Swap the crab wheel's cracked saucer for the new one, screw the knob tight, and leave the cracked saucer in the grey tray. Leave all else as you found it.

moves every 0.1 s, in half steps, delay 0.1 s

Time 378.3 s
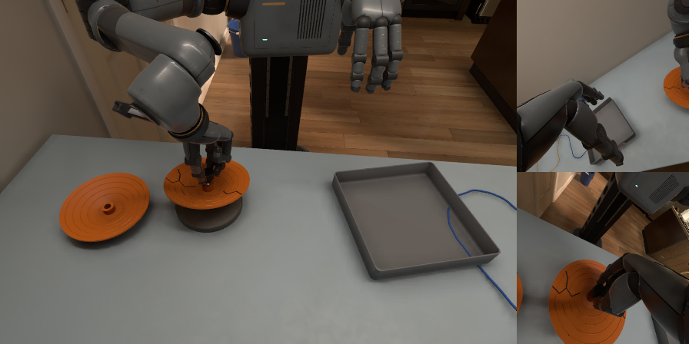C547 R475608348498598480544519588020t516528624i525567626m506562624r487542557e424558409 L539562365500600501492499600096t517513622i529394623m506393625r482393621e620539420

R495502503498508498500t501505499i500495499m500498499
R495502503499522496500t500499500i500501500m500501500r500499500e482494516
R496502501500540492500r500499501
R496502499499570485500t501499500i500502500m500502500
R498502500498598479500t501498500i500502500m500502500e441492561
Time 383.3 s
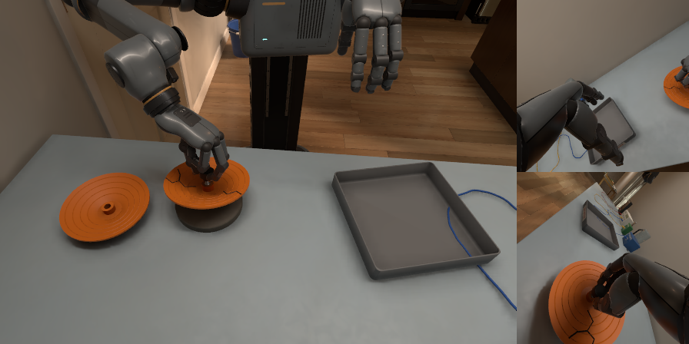C547 R474607348498598480593494464022t517527623i525567624m506563623r486543556e403552438 L539562365500600501492499600096t517513622i529394623m506393625r482393621e620539420

Lr502518501
Lr504547491
Lr505561462
Lr503544447
hold
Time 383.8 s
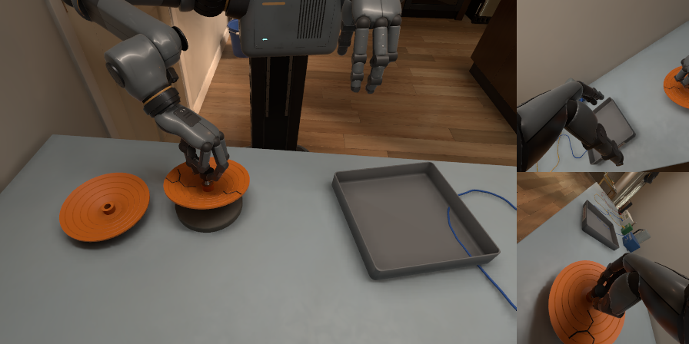C547 R474607348498598480593494464022t517527623i525567624m506563623r486543556e403552438 L539562365500600501492499600096t517513622i529394623m506393625r487458586e620539420

hold
Lr500500495
R500498502 L498500500t500498501i500502501m500502500
R499484504 L486506499498506500500t500493502i499507501m500508500
R498468508 L468512495496514499500t500489502i499511501m500512500
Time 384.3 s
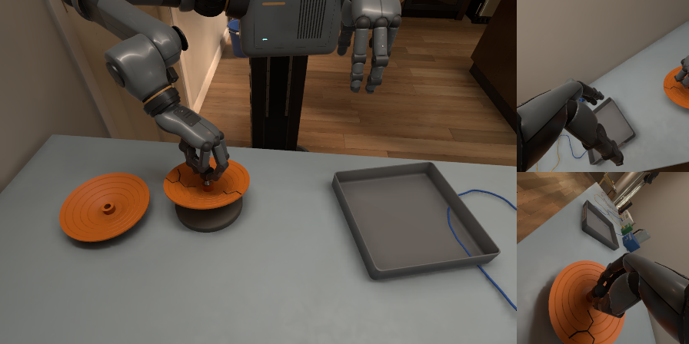C547 R474606348498598480593494464022t517527623i525567624m506563623r486543556e403551438 L537562364500600500494500600096t517510623i529397624m506396625r487460567e619539420

R484468519502500500500 L446522492497524497500t500489501i499512500m500512500
R466476531506500499500 L429532488495530497500t500488500i499511500m500512500
R443486547511500498500 L413538485493536496500t500490500i499512500m500512500
R423494559513500499500t502511497 L405540483490540498500t500490500i499512500m500512500
R413496567515500499500t502513497i499492498m500497499 L403542483490542498500t500489500i499511500m500512500e451520471
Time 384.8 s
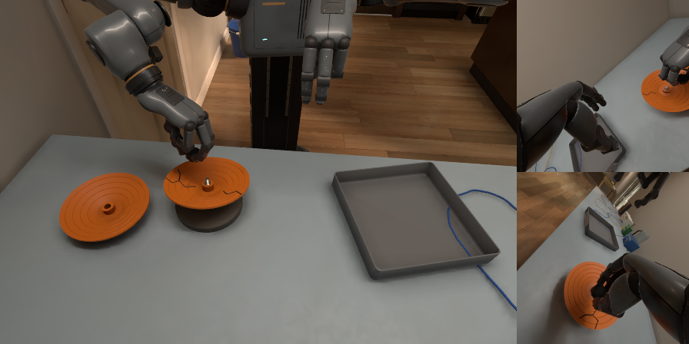C547 R462601359499599486593496464021t517527623i525567624m506563623r486543556e400543450 L518571361502600494523505597060t517493624i527417625m506416625r487460567e609544412

R415498569516500500500t502514496i499491498m500496498 L405542483490542498500t500490500i499512500m500512500e448516474
R418512566516500500500 L404542481490542498500t500491500i500505500m500505500
R423532561515500499500i499490498m500495499 L404542481490542498500t500491500i500505500m500505500
R446562541513500499500 L404544481490542498500t500493499i500505499m500505499r500500499
R473586521t501511497i499491498m500497499 L406546481490542498500t500500499i500502500m500502500
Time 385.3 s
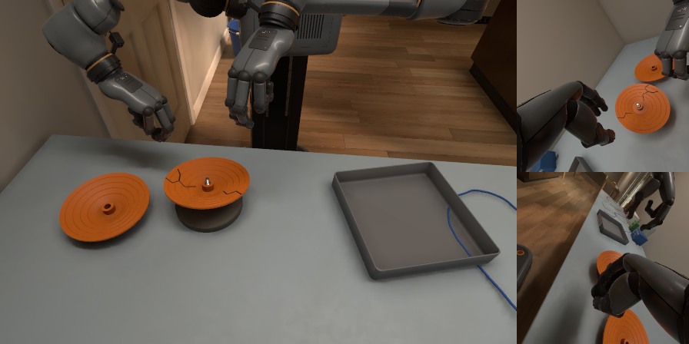C547 R443607375500600498593499464020t517528623i525567625m506562624r486543556e401535464 L492582356501599486559511580033t517478624i526429625m506428624r487460567e593550405

R490586506504498501500t501510498i499492498 L413554479490540498500t500498500i500502500m500501500
R498566502 L425564477492536498500t501482496i499508498m500508498r500500498
R502544500t501512498i499491498 L447572480494528499500t499500500i500499500m500501500r500500501e462534494
R502530500t501510498i499493498m500498499 L469574481494518499500t500503501i500497501m500498501r500500501e476532497
R502514500 L489560485496510499500m500496501
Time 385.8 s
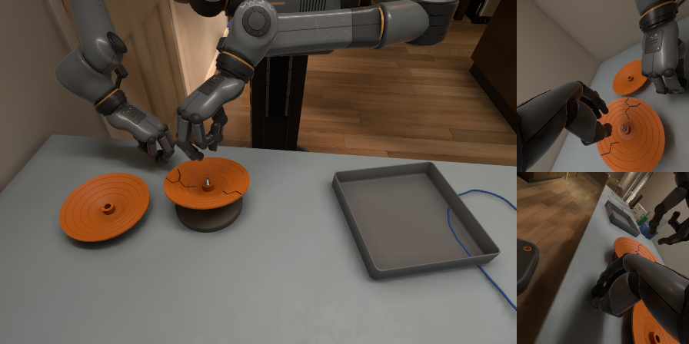C547 R441623376500600500593500464021t517528624i525567625m506563623r486543556e400539460 L474599350499598479579513560027t517474623i526431624m506431624r487460567e581558403

L498542491498506500500
Rt502512497i499492498m500497499 L501522494t500501500
Rt502513496
Rt503515496i499491498m500496499
hold
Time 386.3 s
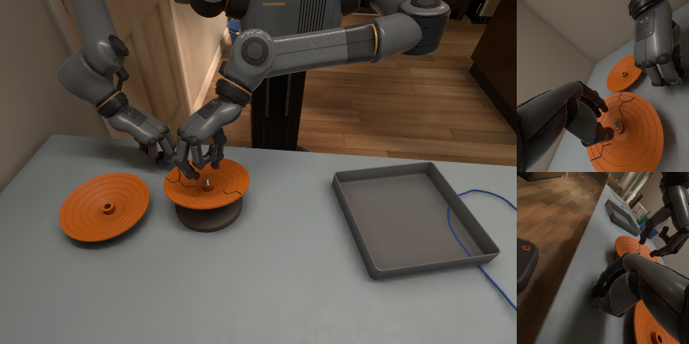C547 R442624376500600499593500464020t517528623i525567625m506563623r486543556e400540460 L474605349499598479581514557031t517477624i526429625m506430624r487460567e580561403

hold
L502514500
L502530500502500502500
L500542498
L501544496
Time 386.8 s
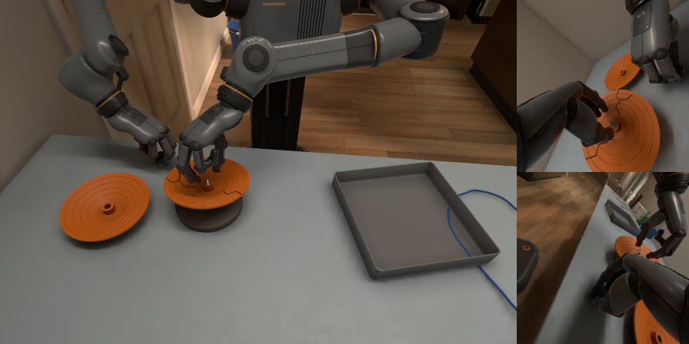C547 R442624376500600499593500464020t517528623i525567625m506562623r486543556e400540460 L474610349498598479581514557031t517477624i526429625m506430624r487460567e581565403

L501538496
L501526496
L498512498
hold
hold
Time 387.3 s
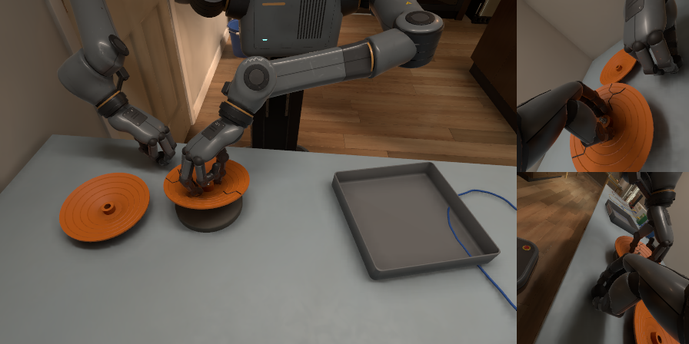C547 R442624376500600499593500464020t517528623i525567625m506562624r486543556e400540460 L474616348497598479581515557031t517477624i526430625m506430624r487460567e580568403

R500504500502502500500t502511497i499493498m500497499 Lt500497500i500504500m500502500
R500502500t501504499i500497499m500499499 Lt500491500i499509500m500508500
Rt500499500i500501500m500501500 L502502498t500488500i499509500m500512500
Rt500499500m500502500 Lt500501500m500505500
R500498500t500499500i500502500m500502500 Li500502499m500505500
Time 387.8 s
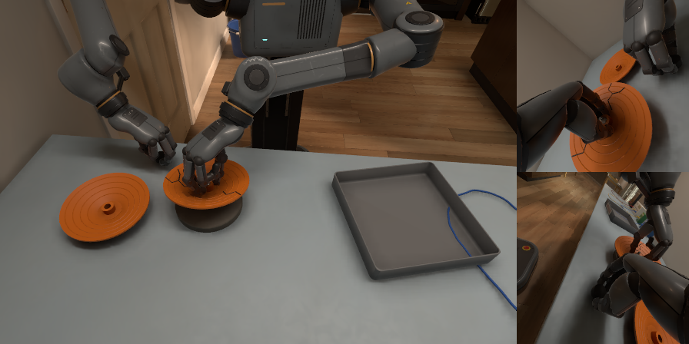C547 R442624376500600500593500464024t517526623i525568625m506564623r486543556e400540460 L474616348497598479581514557018t517472624i525437626m506438625r487460567e580568403

R500494500t500498500i500503500m500503500 Lt501489497i499506498m500503498r500500499
R500480500t500494500i501506500m500507501r500499502 Lt501479494i499509497m500507497r500500497
R500466498500502500500t500491500i501509500m500512501r500499505 Lt502472491i499512496m500509495
R497452493500518498500i501506500r500499505 L500500500i499513496r500500497
R493444486500534498500r500499505 Lt503476492r500500497
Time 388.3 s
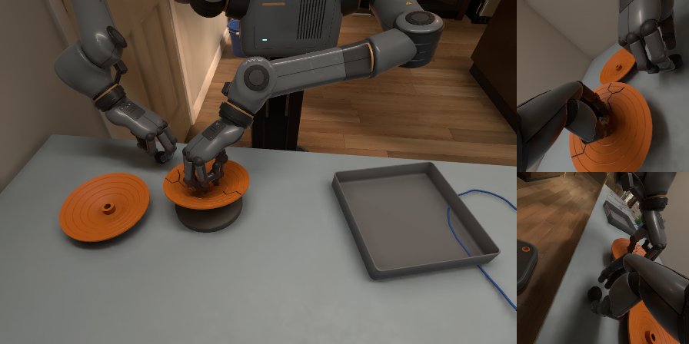C547 R441617375500600500591500459042t517518623i526577625m506575624r487542560e401537462 L474616348498598479581514557015t516470623i525438625m506440624r487460564e580568403

R480454463500546500500m500502500r500499505 Lt504478493i499512496m500508496r500500497
R465474437500554500500r500499505 Lt503483495i499510497m500506497r500500497
R455490418500554500500 Lr500500497
R450498411500552500500
R450502409500550500500 Lr500499498
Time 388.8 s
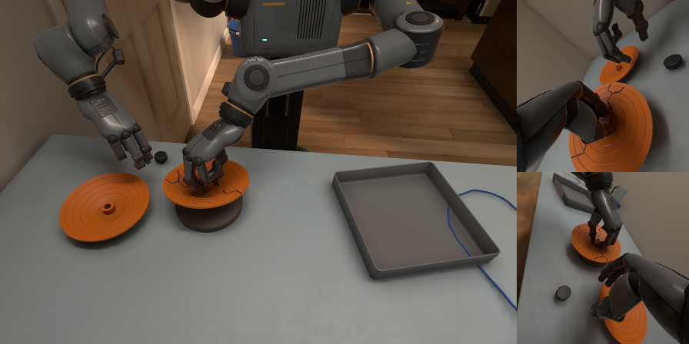C547 R432610359501600501563500422044t517516623i526578625m506577624r487540567e401539460 L474616348498598479581514557015t516470624i525438625m506440624r487460559e580568403

R454504412500548502500 Lt503480494i499511496m500507497
R460512423500546502500 Lt503483495i499510497m500506498r500499499
R467520437500540502500e500528463 Lr500499499
R478526460500528502500e500522473 Lt503480494i499511496m500507497r500499499
R490524479498518502500e499516485 Lt503483495i499510497m500506497r500499499
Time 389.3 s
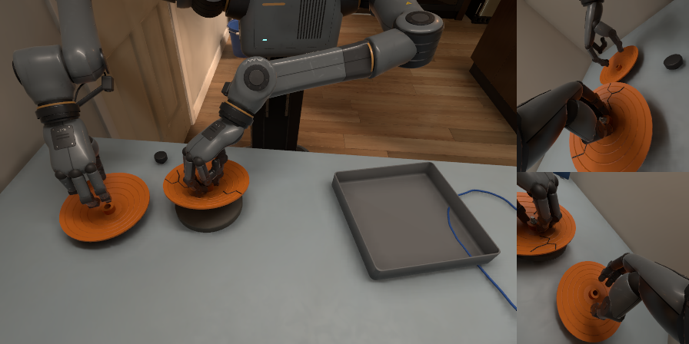C547 R422613340501600501529501404045t517516623i526578625m506577624r487540567e400548449 L474616348498598479581514557015t517470624i525438625m506440624r487458557e580568403

R495520497e499508496 Lt503481494i499511496m500507497r500499499
hold
Lt502483495i499510497m500506498
hold
L500498500m500506497
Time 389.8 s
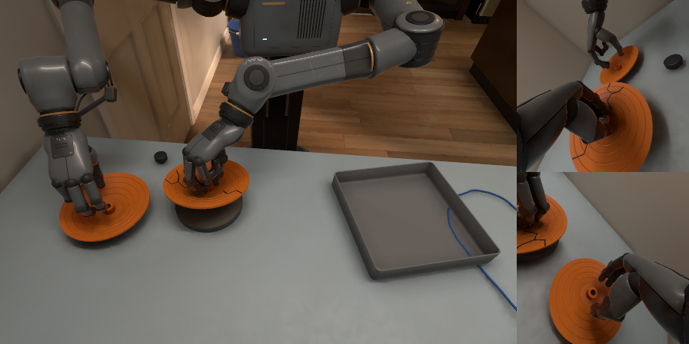C547 R422616340500600501526500403045t517516623i526578625m506577624r487540567e399549449 L474616348497598479581514557015t517470624i525438625m506440624r486457556e580568403

R500500500 L499484504
L501468506
L502454511t502481494i499511496
L506446511502496500500t503479493i499512496m500507497e507466497
L525444508504490501500t502483495i499511497m500506498
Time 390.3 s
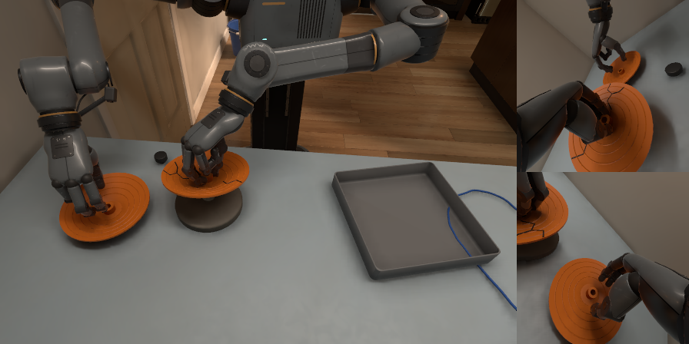C547 R421616340500600500526500403045t517516623i526578625m506577624r487540567e399549449 L475607350498598480580514558015t517470624i525438625m506440624r486457556e582563403

L549448503506484501500t503480494i499512496m500507497
L577468496505482503500t503478493i499513495m500508496
L597486489505482503500t503476492i499514495m500509496
L606498485508482502500e578494519
L606500485508482500500
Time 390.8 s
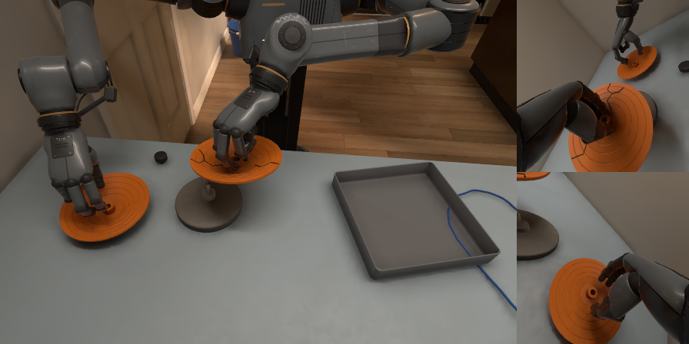C547 R422616340500600500526500403045t517516623i526578625m506577624r487540567e399549449 L496600348498599485569512571014t517470624i525438625m506440624r486457556e598560406

L606500485506482499500
L604498484506484501500
L606498485506484501500
L606500485506482501500e565490539
Re500498498 L606500485506482499500
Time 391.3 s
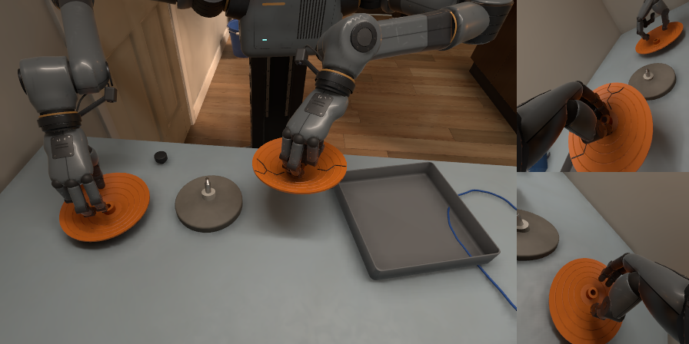C547 R422616340500600500526500403045t517516623i526578625m506577624r487540567e399549449 L524600344499599490557509582014t517470624i525438625m506440624r486457556e617559415

L606498485508484500500
L603496486506484501500
L605502486506482501500
L606498485506482501500
L604502484506484499500
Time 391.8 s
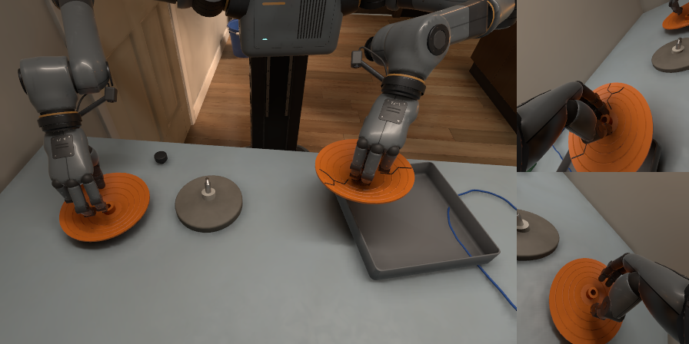C547 R422616340500600501526500403045t517516623i526578625m506577624r487540567e399549449 L552600340499600495543505590014t517470624i525438625m506440624r486457556e631556426

L600518485506484499500
L589536487506484501500
L559558491506486501500
L530568494504490499500
L509558498
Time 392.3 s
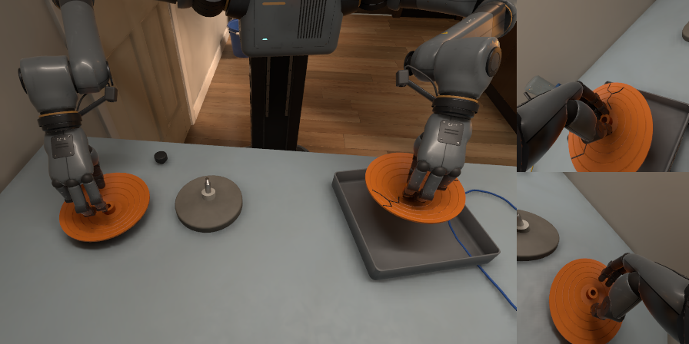C547 R422616340500600500526500403045t517516623i526578625m506577624r487540567e399549449 L572611338499600501531500595014t517470624i525438625m506440624r486457556e636560432

L502538500
L500520502500498500500
hold
hold
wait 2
L500508500e502496498
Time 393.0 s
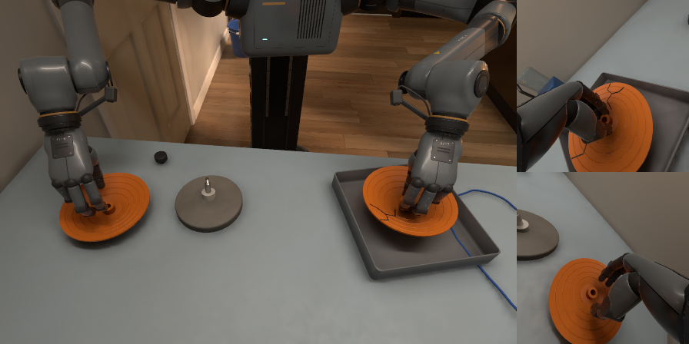C547 R421616340500600501526500403045t517516623i526578625m506577624r487540567e399549449 L572617338499600501530500595014t517470624i525438625m506440624r486457556e636562432

L500518498500500502500
L502522498499500504500
L500524498
L500522498502500502500
L500518500502500502500
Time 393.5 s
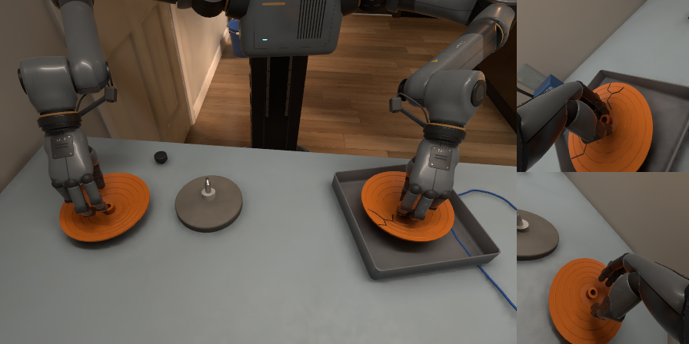C547 R422616340500600500526500403045t517516623i526578625m506577624r487540567e399549449 L572622337497600501530500595014t517470624i525438625m506440624r486457556e636564432

L502510500500500502500
hold
hold
hold
R505510497t500505500i500495500m500495500
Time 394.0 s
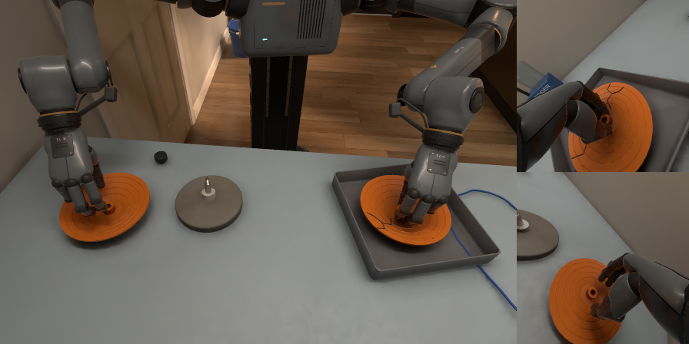C547 R421616340500600500526500403045t517516623i526578625m506577624r487540567e399549449 L572623337496600501530501595014t517470624i525438625m506440624r486457556e636565432

R508520493
R508526493t500505500i500495500m500495500
R505526497t500501500i500499500m500499500
R502524498t501508499i500495499m500496499r500500499 Lt504477492i499515495
R500518500t500501500i500499500m500499500r500499500
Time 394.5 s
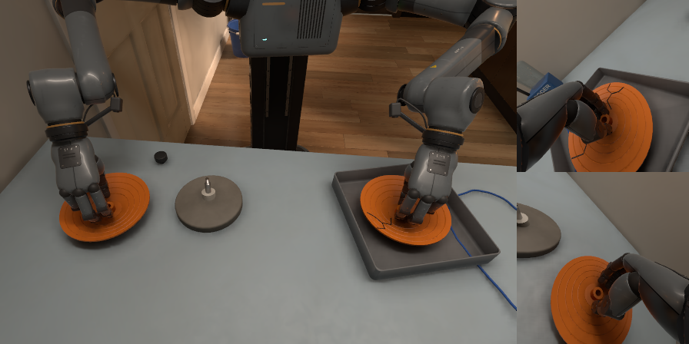C547 R423622339500600501526500403032t517523623i526571625m506571624r487540566e399552447 L572623337496600501530501595014t517470624i525438625m506440624r486457556e636565432

R500510500t501508498i500495499m500495499r500500499
R500504500t500498501i500501501m500501501r500500501
hold
hold
Ri500501500
Rt500505500i499494500m500495500 Lt502487496i499509497m500504498
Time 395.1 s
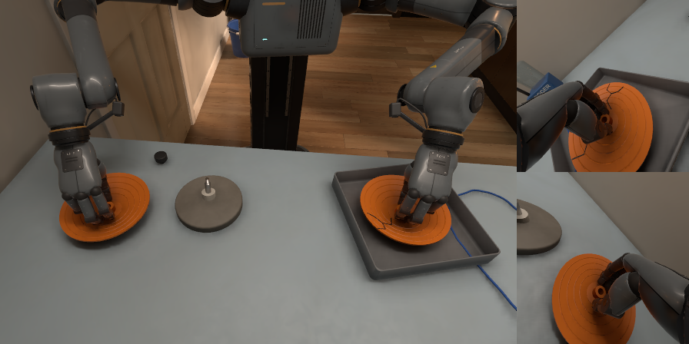C547 R423623339500600500526500403029t517524624i526570625m506570625r487540567e399552447 L572623337496600501530501595014t517470624i525438625m506440624r486457556e636565432

Rt500510500i499488500m500489500 L500502500500502500500t500499500i500501500m500501500
Rt500505499i500497499m500498499r500500499 Lt500501500i500499500m500499500
R500500500t501513496i499493497m500495497r500500497 L500502500500500500500t500501500i500498500m500498500
Rt502521492i499490496m500493496 L500500498t500501500i500498500m500498500
Rt502521493i499487496m500491497r500500497 L500498500t500502500i500498500m500497500
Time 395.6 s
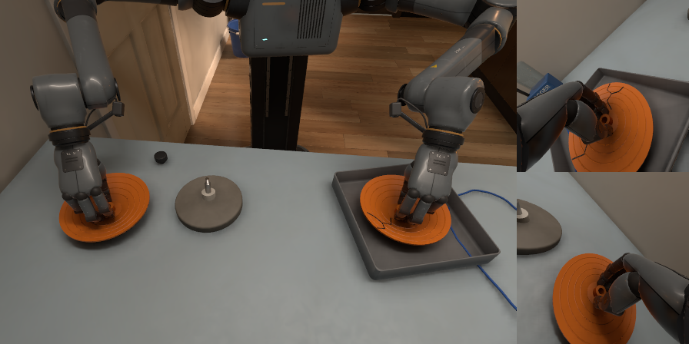C547 R423623339500600501526500403014t516532623i525565625m506562623r487540565e399552447 L572623337496600501530501595019t517472624i525435625m506438624r486457556e636565432

Rr500500497 L500488500t500508500i501492500m500492500r500501503
Ri499486496r500500497 L500472500t500511499i501490499m500488500r500502506
Rt504519493r500500497 L500450500498498498500t500508499r500502508
Rr500500497 L500428500499498496500t500503500r500501506
L498416502501500496500r500500504
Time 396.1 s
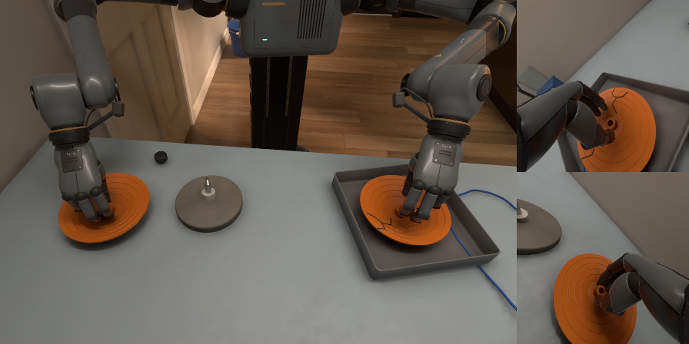C547 R423623339500600500526500403014t516533623i525565625m506561623r487540560e399552447 L572614337497600500529501596040t517482623i526425625m506426624r487460564e636561432

Rr500501497 L498414502501500496500r500500502
L500426500499500496500e496464499
L500446500r500500501
Rr500501499 L500468500
L500486500
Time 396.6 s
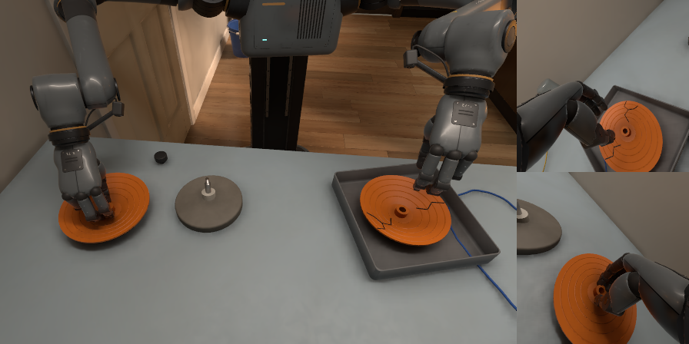C547 R423623339500600500526500403014t516533623i525565625m506561623r487542557e399552447 L572597337500600500530500596040t517482624i526425624m506425624r487459566e635554432

hold
hold
R504482501498500502500
R512462503498498502500
R533442507496498499500
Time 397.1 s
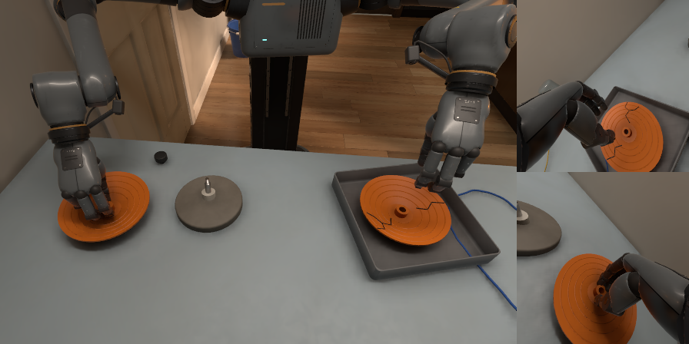C547 R424620339500600500526500404014t516533623i525565625m506561623r487542557e399551448 L572596337500600500530500596040t517482624i526425624m506425624r487459567e635553432

R557434513494498499500
R578434517494496501500
R590442520496496501500
R598452522496496499500t505519494m500493497r500501500
R602462522494496499500
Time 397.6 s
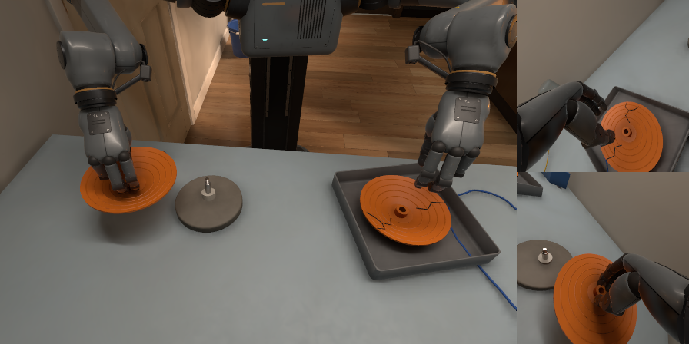C547 R444604343500600494529495404014t517533623i525565625m506561623r486542557e400546451 L572596337500600500530500596040t517482624i526425624m506425624r487459567e635553432

R605476525494496499500
R607488526494496501500e503508476
R601502524490492500500e504516472
R586512519485490501500
R552522514484490500500
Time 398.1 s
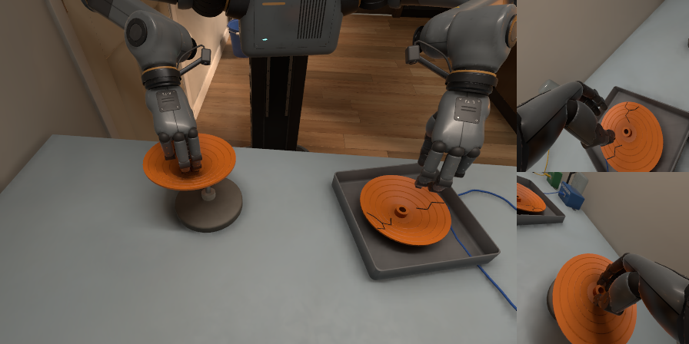C547 R471602349499599485534486407013t518532623i525565625m506560623r486543557e400550445 L572596337500600500530500596040t517482624i526425624m506425624r487459567e635553432

R523522505484490500500
R506514501490492500500
R502506500
R500500500
Rt502519493
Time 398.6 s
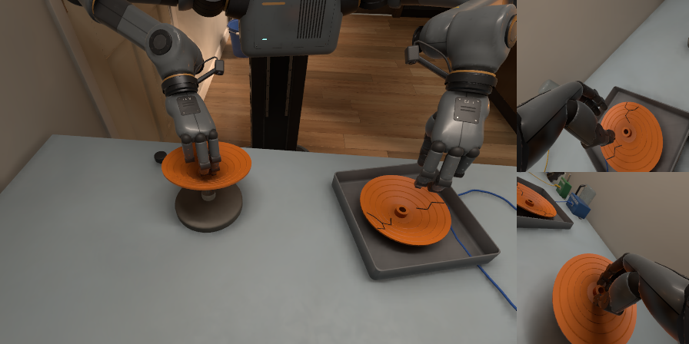C547 R474605349500597478539479410013t518532623i525565625m506560623r486543557e400552445 L572596337500600500530500596040t517482624i526425624m506425624r487459567e635553432

hold
hold
R498500500500500498500
R494502499503500497500
R495506497503500497500
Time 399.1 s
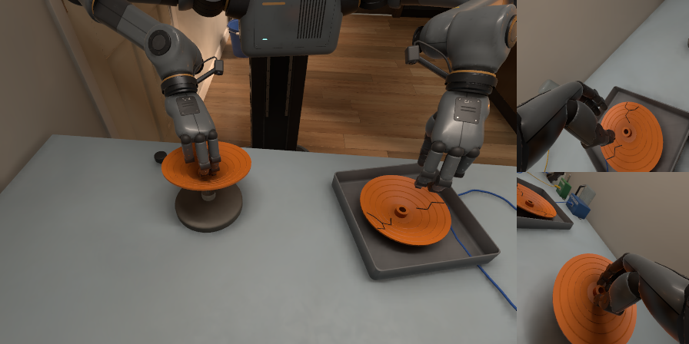C547 R474605349501598479539480410013t518533623i525565625m506560623r486543557e400552445 L572596337500600500530500596040t517482624i526425624m506425624r487459567e635553432

R497508497
R498510498
R500510498
R500510498
R500510498
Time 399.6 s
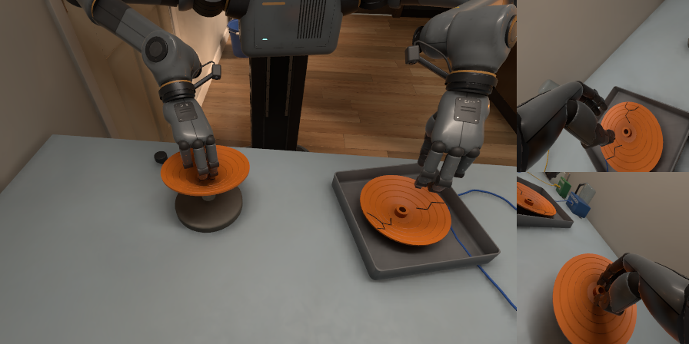C547 R473608348502598479539480410013t518533623i525565625m506560623r486543557e400553445 L572596337500600500530500596040t517482624i526425624m506425624r487459567e635553432

R500512498
R500512498
R498510498
R498510500
R500510500
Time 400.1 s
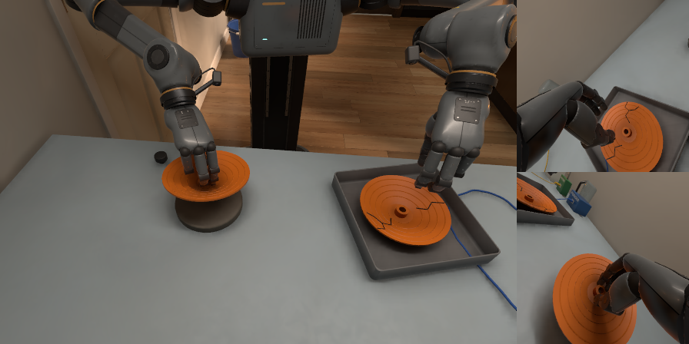C547 R473611348502598479539480410013t518533623i525565625m506560623r486543557e400555444 L572596337500600500530500596040t517482624i526425624m506425624r487459567e635553432

R500510498
R500510498
R500510498
R498510498
R498510498
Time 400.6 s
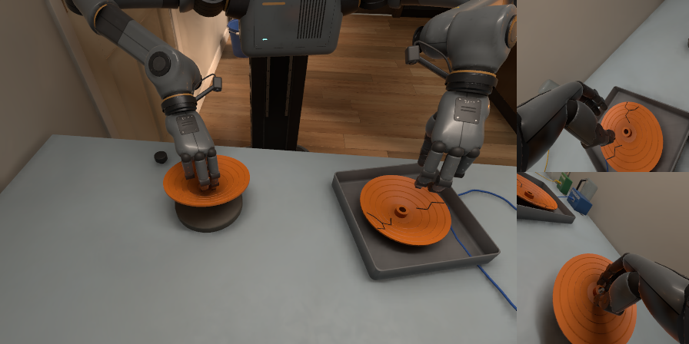C547 R473614347502598479539480410013t518533623i525565625m506560623r486543557e400557443 L572596337500600500530500596040t517482624i526425624m506425624r487459567e635553432

R500508500
hold
R500500500
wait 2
Rt501510497i499493498m500497498
Rt500499500i500499500m500499500
Ri500501500m500501500
R500498500t500499500i500502500m500502500
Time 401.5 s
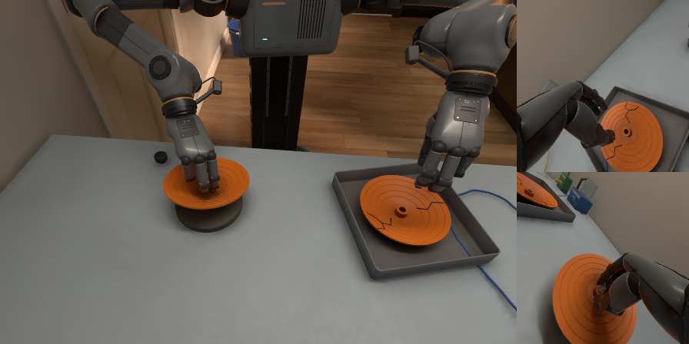C547 R473615347502598479538480410016t517531623i525566625m506561623r486543557e400557443 L572596337500600500530500596040t517482624i526425624m506425624r487459567e635553432

R500496502t500499500i500502500m500502500
R500492502500498500500t500498500i500503500m500503500
R500478502502494500500t500491500i501507500m500509501r500499504
R497462503503486503500t500489500i501507499m500511501r500498506
R481448512507476506500m500509501r500498507
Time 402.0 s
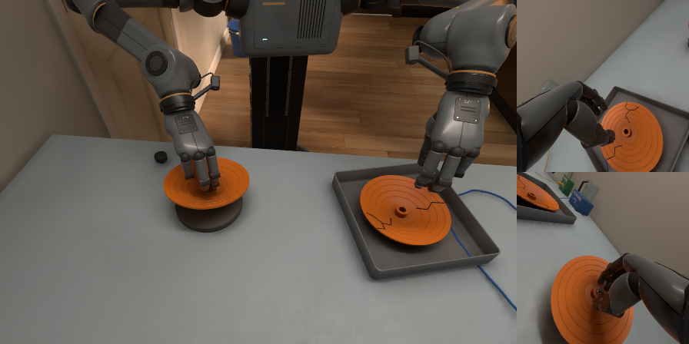C547 R473610347502598480543481412032t517523623i526573625m506570624r487542560e400554444 L572596337500600500530500596040t517482624i526425624m506425624r487459567e635553432

R463442527511468507500i500502500r500499505
R443454547511466505500r500499504
R427476562511466505500
R420492566511468505500
R418500566511468505500
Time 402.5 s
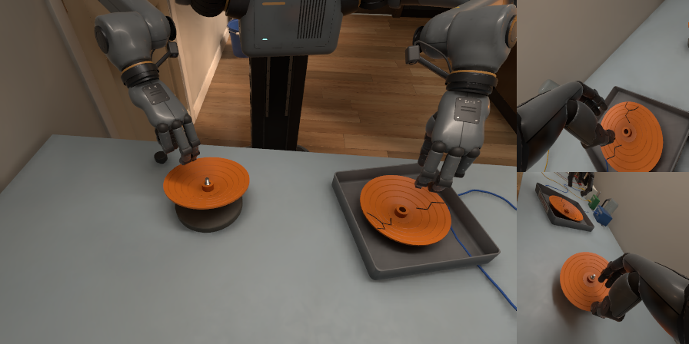C547 R457601360501600490569492428040t517519623i526575625m506574624r487540566e401538460 L572596337500600500530500596040t517482624i526425624m506425624r487459567e635553432

R420510566511468505500
R425522563512470503500
R442542549510474502500
R462560531508480502500
R482558516508490502500
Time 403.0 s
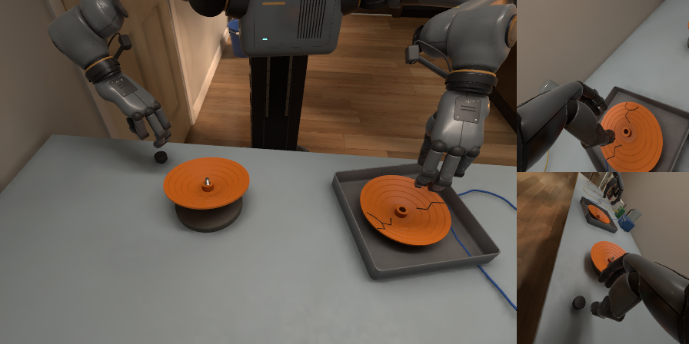C547 R441609375501600498585498447040t517519623i526575625m506574624r487540566e402534468 L572596337500600500530500596040t517482624i526425624m506425624r487459567e635553432

R492542507504496501500
R498520502
R500506500
hold
hold
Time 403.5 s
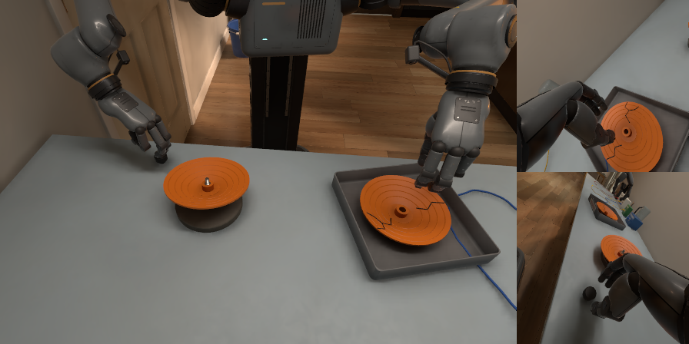C547 R440615375500600500586499449040t517519623i526575625m506574624r487540566e401535466 L572596337500600500530500596040t517482624i526425624m506425624r487459567e635553432

hold
R505510503
R508522508502500500500
R507530508
R503530503
R502526500500500502500
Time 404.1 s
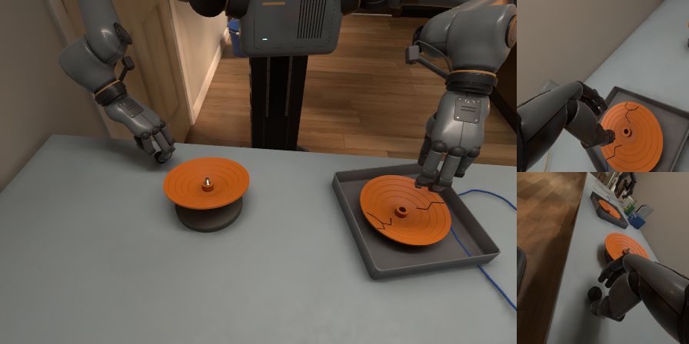C547 R441621376500600500586500449040t517519623i526575625m506574624r487540566e401536464 L572596337500600500530500596040t517482624i526425624m506425624r487459567e635553432

R500520502
R500512500
hold
R500500500
hold
Rt500503501i500497500m500498501
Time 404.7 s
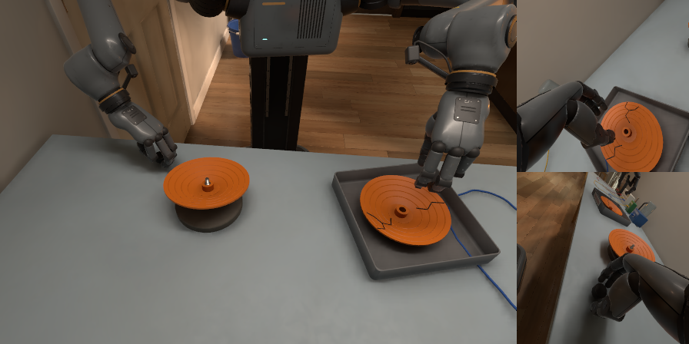C547 R441624376499600500586501449040t517519623i526575625m506574624r487540566e401537463 L572596337500600500530500596040t517482624i526425624m506425624r487459567e635553432

Rt500508501i499491500m500492501
Rt500512500i499488500m500488500
Rt500502499i500498499m500499499
Rt500507498i500497499m500498499r500500499
Rt501512497i500494498m500496498r500500497
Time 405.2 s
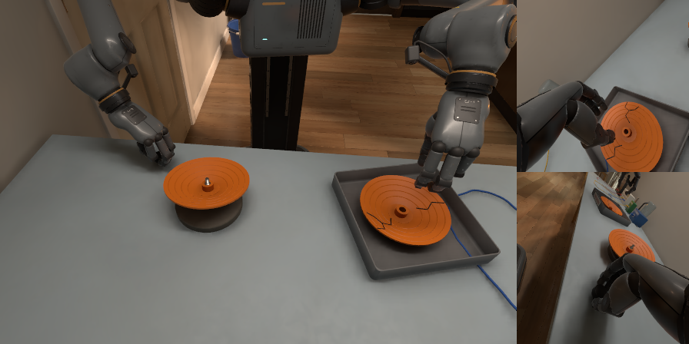C547 R441624376499600500586501449025t517526623i525568624m506568624r487540566e401537463 L572596337500600500530500596040t517482624i526425624m506425624r487459567e635553432

Rt501516496i499492498m500493498
Rt502513497i499491498r500500497
Rt502511497r500500497
Rt502508498i499493499m500497499r500500497
Rt501509498r500500497
